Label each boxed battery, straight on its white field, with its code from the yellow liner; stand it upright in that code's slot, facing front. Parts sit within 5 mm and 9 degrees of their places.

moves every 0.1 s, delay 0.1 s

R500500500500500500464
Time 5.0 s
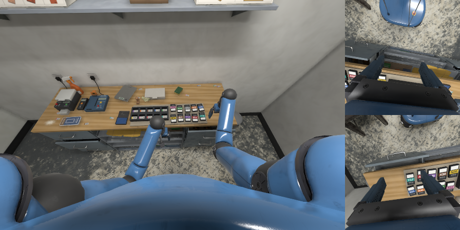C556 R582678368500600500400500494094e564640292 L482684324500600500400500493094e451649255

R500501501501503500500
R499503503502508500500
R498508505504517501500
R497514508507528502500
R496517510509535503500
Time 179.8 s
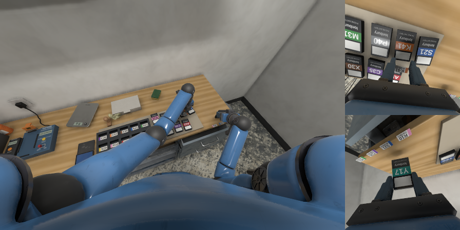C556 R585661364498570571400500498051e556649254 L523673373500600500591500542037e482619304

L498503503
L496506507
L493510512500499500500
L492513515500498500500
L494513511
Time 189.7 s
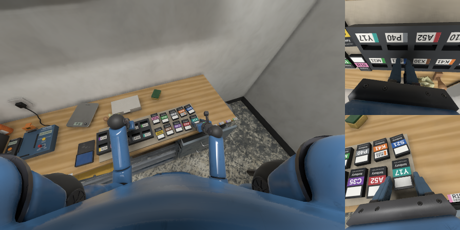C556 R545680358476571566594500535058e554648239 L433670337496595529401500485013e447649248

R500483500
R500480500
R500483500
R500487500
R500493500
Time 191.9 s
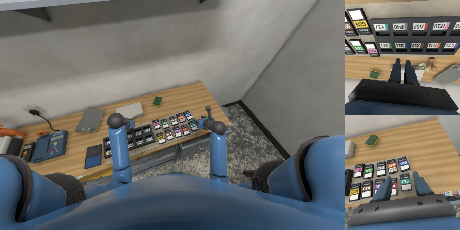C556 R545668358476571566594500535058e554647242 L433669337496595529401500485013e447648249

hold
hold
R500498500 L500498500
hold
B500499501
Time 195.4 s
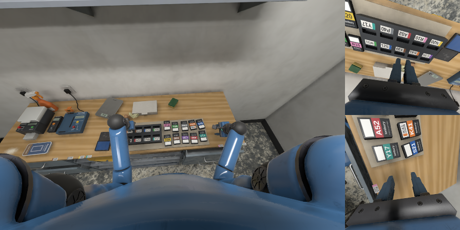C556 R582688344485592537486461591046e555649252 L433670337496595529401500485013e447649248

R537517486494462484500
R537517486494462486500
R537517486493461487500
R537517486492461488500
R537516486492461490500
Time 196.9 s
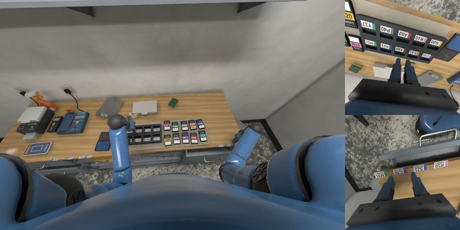C556 R622707329500600500400500491046e569647269 L433670337496595529401500485013e447649248

R504504483
R505507478
R504510482
R502512489
R501511497
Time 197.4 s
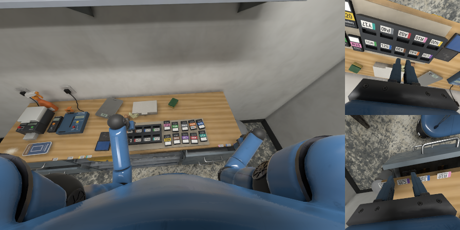C556 R624710321500600501400500492046e567648264 L433670337496595529401500485013e447649249

R500508502
R500503505
R499501505
R499500504
R500499503
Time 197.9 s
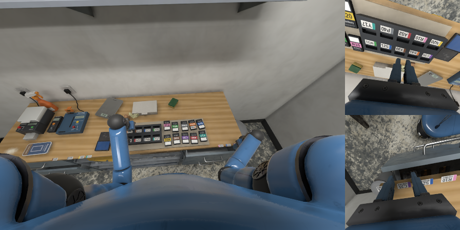C556 R624714321500600500400500492046e567648265 L433670337496595529401500485013e447649248

R500499502
hold
hold
R500500500500500500496
hold
hold
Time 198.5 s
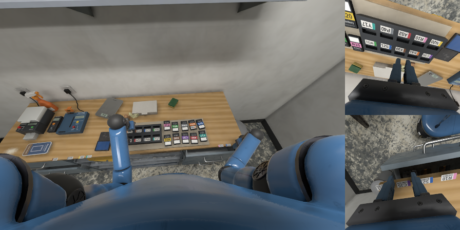C556 R624713322500600500400500491046e568647265 L433670337496595529401500485013e447649248

R500500500500500500496
hold
R500500500500500500496
hold
hold
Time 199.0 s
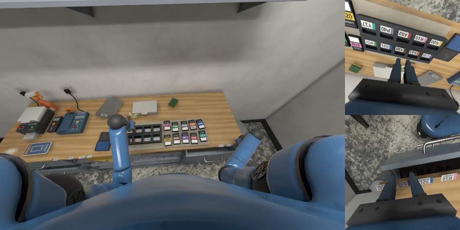C556 R624714322500600500400500491037e568647266 L433670337496595529401500485013e447649248

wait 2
R500498499
R500495499
R499488504
R499481510
R499478514
R498479515500499501500
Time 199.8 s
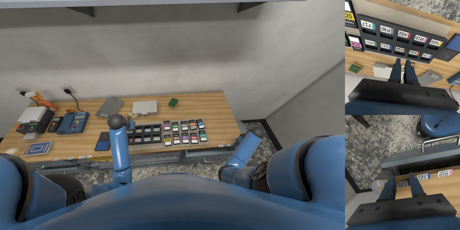C556 R624710323500600500400500491037e568647266 L433670337496595529401500485013e447649248

R493488510500494501500
R486496504500487500500
R474498501500476500500
R463498500500466500500
R457498500500460500500
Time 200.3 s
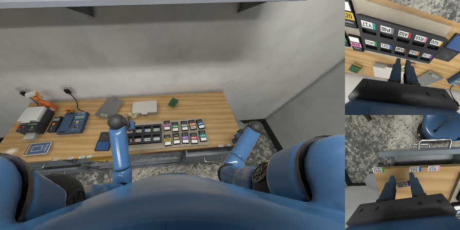C556 R617703328500600500404500471037e566647266 L433670337496596529401500485013e447649248

R455498501500458500500
R454498501500458500500
R454499501500458501500
R455499501500457501500
R455498501500457501500
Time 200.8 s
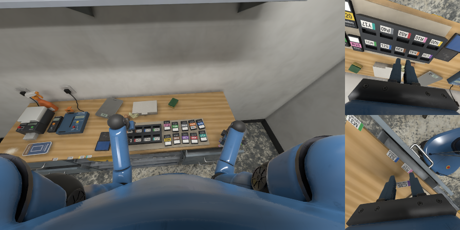C556 R592702329501600500454500411037e557649257 L433670337496595529401500485013e447649248

R455498501500458501500
R455498501501458501500
R454498500500457501500
R454498501500457501500
R454499501500458501500
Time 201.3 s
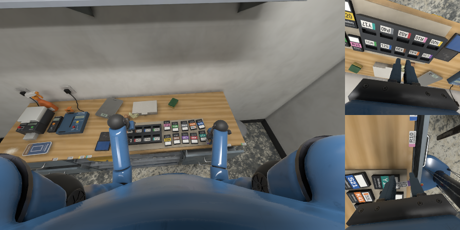C556 R570701329500600500526500404037e555649250 L433670337496595529401500485013e447649248

R455498501500458501500
R455498502500457501500
R455498502500458501500
R456498502500459501500
R459498502500462501500
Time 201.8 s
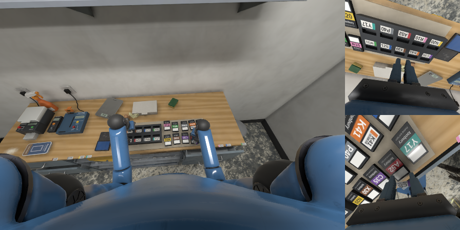C556 R542700329500600500592499461037e555649251 L433670337496595529401500485013e447649248

R470499501500472501500
R481499501500483500500
R491499501500492500500
hold
hold
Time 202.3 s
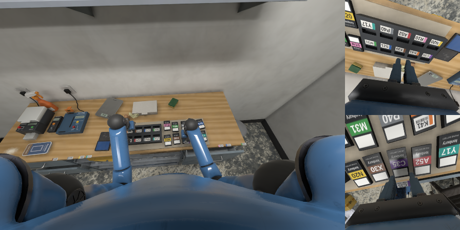C556 R528699330501600500600499506037e554649255 L434670337496595529401500485013e447649248

hold
hold
R499503503
R498507507
R497511512
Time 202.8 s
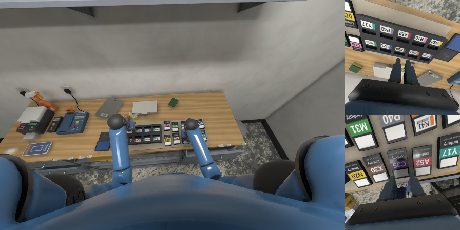C556 R527700330500600500600500506037e554649255 L433670337496595529401500485013e447649248

R497514513
R498512509
R499509504
R500505501501501501500
hold
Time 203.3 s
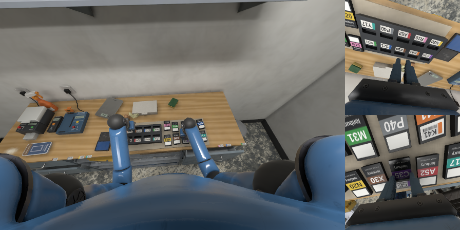C556 R526706335500600500600500506037e553649260 L433670337496596529401500485013e447649248

hold
R500500500
hold
hold
R500500500500499500510
R500500500500500500508
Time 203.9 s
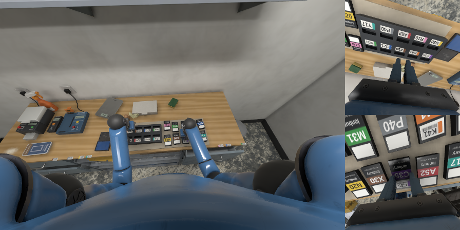C556 R526707335500600500600500505037e553649259 L433670337496595529401500485013e447649248

hold
hold
hold
hold
hold
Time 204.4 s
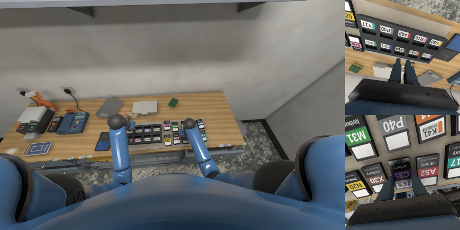C556 R526707335500600500600500505045e553649259 L433670337496595529401500485013e447649248

hold
R500498499
R500496499500499500468
R500496495
R500497491
R501499490
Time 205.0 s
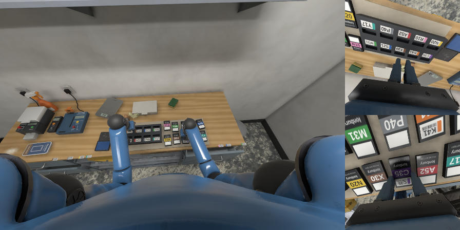C556 R526705334500600500600500506044e553649258 L433670337496595529401500485013e447649248

R501500492
R500500495
hold
hold
hold
R500502500
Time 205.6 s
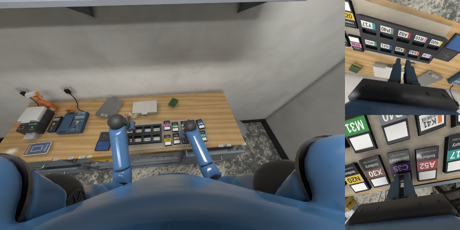C556 R526705331500600500600500506013e554649256 L433670337496595529401500485013e447649248

R500503500
R500504500
R500505500
R500504500
R500503500
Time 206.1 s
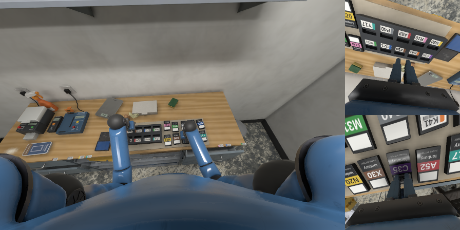C556 R526707331500600500600500506013e554649256 L433670337496595529401500485013e447649248

R500504500
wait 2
R500503500
R500501500
R500498500
R500493500
R500487500
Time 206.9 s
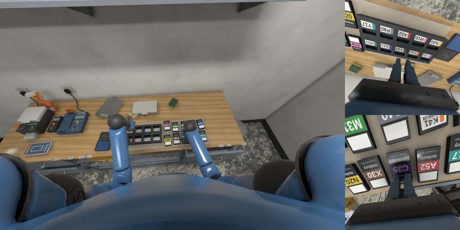C556 R526707331500600500600500506013e554649256 L433670337496595529401500485013e447649248

R500483500
R500482500
R500489500
hold
R500500500
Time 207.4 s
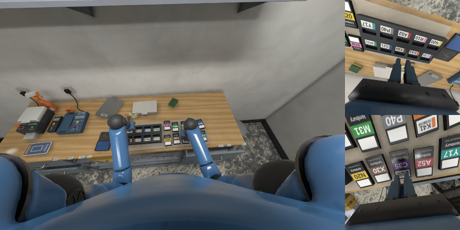C556 R526699331500600500600500506013e554649256 L433670337496595529401500485013e447649249

hold
R501500499500501500532
R505500499500506500500
R512501500500513500500
R522502499500525500500
R531503499500535500500
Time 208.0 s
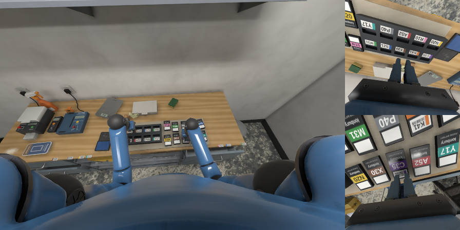C556 R528699331500600500600500500013e554649255 L433670337496595529401500485013e447649248

R537503498500540500500
R539503498500541499500
R539503498500542499500
R538503498500543500500
R538504498500543500500
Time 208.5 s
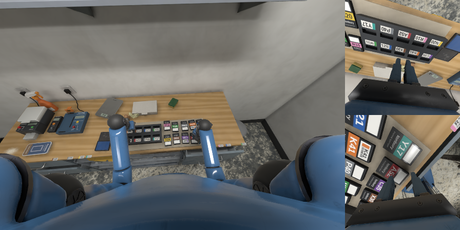C556 R549701330500600500571501429045e555649250 L433670337496595529401500485013e447649248

R538504498499542499500
R539503498499542499500
R539503499500543499500
R538503498500543499500
R538503498500542500500
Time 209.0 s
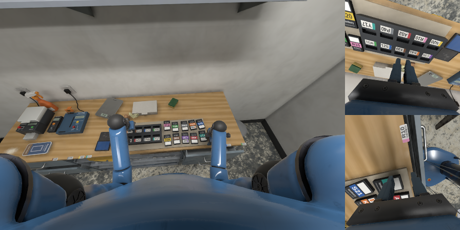C556 R570703329500600500496500400045e555649251 L433670337496595529401500485013e447649248

R539503499500542500500
R539503499499543499500
R538503498499543499500
R538503498500542499500
R537503498500540500500
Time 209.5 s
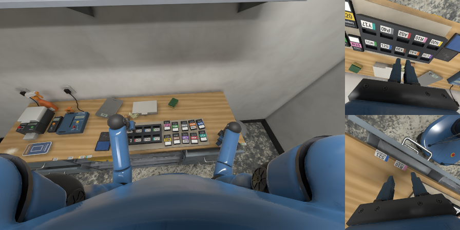C556 R592705328500600500424500435045e557649257 L433670337496595529401500485013e447649248

R534503499500537500500
R525502499500528499500
R515501499500518499500
R507500500500509500500
hold
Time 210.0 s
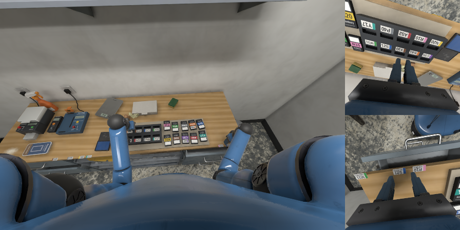C556 R607707328500600500401500490045e561649262 L433670337496595529401500485013e447649248

hold
hold
R500500499500499499508
hold
R500500500500500500500
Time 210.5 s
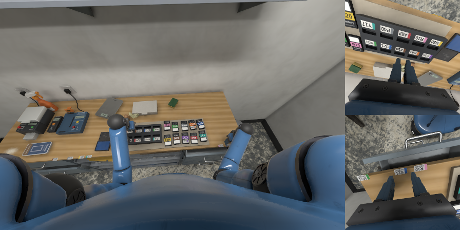C556 R608707328500600500400500492045e562649262 L433670337496595529401500485013e447649248

hold
hold
hold
R500499500500500500494
hold
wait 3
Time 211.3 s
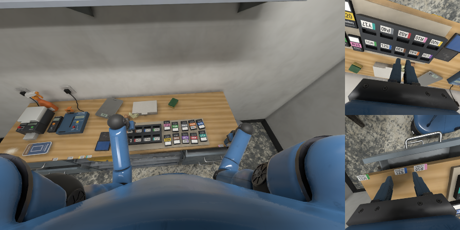C556 R608707328500600500400500492053e562649262 L433670337496595529401500485013e447649248

hold
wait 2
R500501495
R501503489
R503505482
R504506478
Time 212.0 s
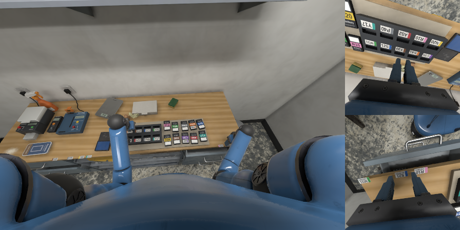C556 R608707325500600500400500492047e561649260 L433670337496596529401500485013e447649248

R503510481
R502512489
R500511497
R500508502
R500504505
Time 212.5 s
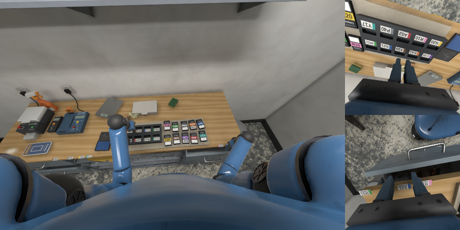C556 R609713318500600500400500492047e558649257 L433670337496595529401500485013e447649248

R499501506
R499500504
R500499502
hold
R500500501
